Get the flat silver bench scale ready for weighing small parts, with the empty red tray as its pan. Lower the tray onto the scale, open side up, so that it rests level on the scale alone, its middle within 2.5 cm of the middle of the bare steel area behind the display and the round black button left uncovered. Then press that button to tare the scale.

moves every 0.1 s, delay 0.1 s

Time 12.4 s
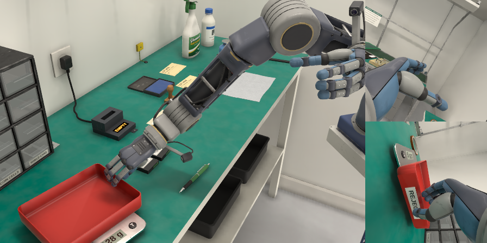C533 R465651425443582501452468418031t513517605i518561605m503560605r489560602e556560440 L549560382401508487489519598080t513510603i518411604m503411605r489410602e649508398

R516485460r500501500
R518492456
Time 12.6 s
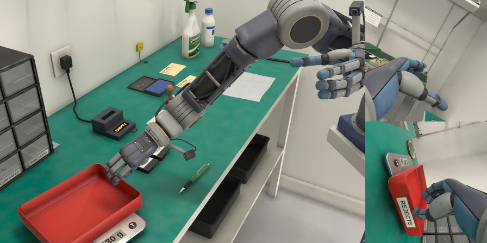C533 R467646419443582501452468418031t513517605i518561605m503561605r490561602e560555437 L549560382401508487489519598080t513510603i518411604m503411605r489410602e649508398

R517496458
R514496465e509495486
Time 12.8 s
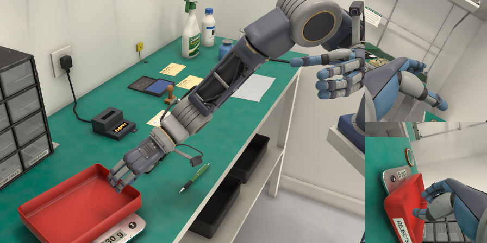C533 R470644409443582501452468418031t513517605i518561605m503561605r490561602e563553432 L549560382401508487489519598080t513510603i518411604m503411605r489410602e649508398

R510497475e505496494
R507498484e502498498
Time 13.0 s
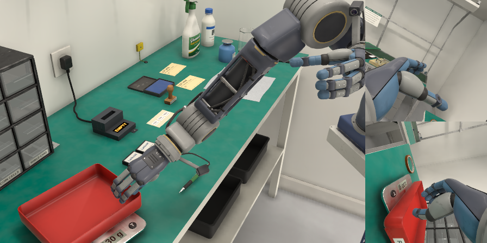C533 R473643402443582502452468418031t513517605i518561605m503561605r489561602e565552428 L549560382401508487489519598080t513510603i518411604m503411605r489410602e649508398

R504499492
hold
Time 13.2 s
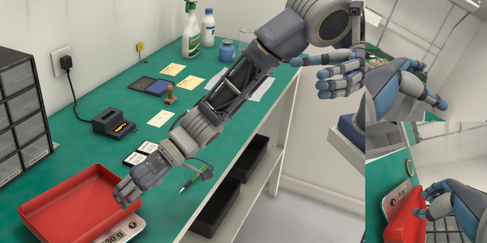C533 R475643398443582501452468418031t513517605i518561605m503561605r489561602e566551428 L549560382401508487489519598080t513510603i518411604m503411605r489410602e649508398

R501498500 L501499501
hold
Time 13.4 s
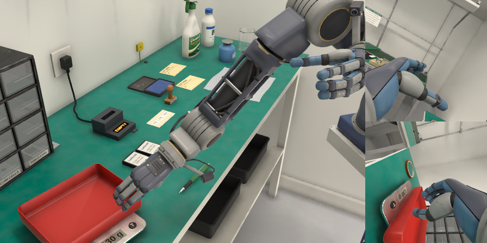C533 R475643397443582501452468418031t513517605i518561605m503561605r489561602e566551428 L549560382401508487489519598080t513510603i518411604m503411605r489410602e649508398

Rt500501500i500501500
Rt513506500i501510501m500504502r500501500
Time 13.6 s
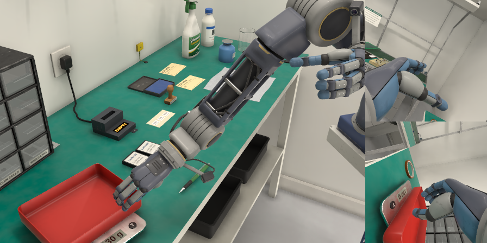C533 R475643397443582501452468418031t513517605i518561605m503561605r489561602e566551428 L549560382401508487489519598080t513510603i518411604m503411605r489410602e649508398

Rt534523493i502531497m500521503r499510501
Rt542539480i503546487m500539499r498525500
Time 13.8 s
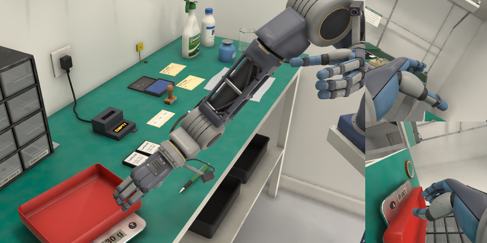C533 R475643397443582501452468418032t516519605i518564605m503562605r489562602e566551428 L549560382401508487489519598080t513510603i518411604m503411605r489410602e649508398

Rt529550467i504543479m501551487r497548488
Rt503549463m501541483r497546481
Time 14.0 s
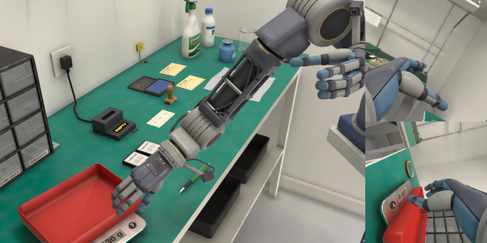C533 R475643397443582501452468418038t546537599i520592602m503583608r489573603e566551428 L549560382401508487489519598080t513510603i518411604m503411605r489410602e649508398

Rt490533476i501511490r498530482
Rt492515489i500505495m500509493r499509493
